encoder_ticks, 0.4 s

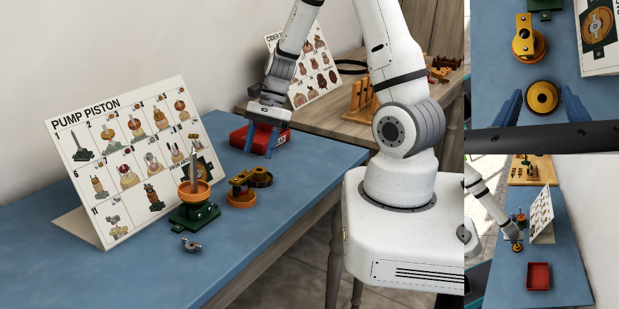R joints 43 23 131 40 40 39, 386 -177 94, 19 38 -90, 90 -44 0, 55. Torso joints 490. Base. Camera 260 999 647, 15 -89 -43, -99 -17 0
2535,2311,3542,2501,2504,2497,55,490,0,0,2048

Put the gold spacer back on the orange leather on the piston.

2550,2348,3540,2514,2479,2459,55,490,0,0,2048
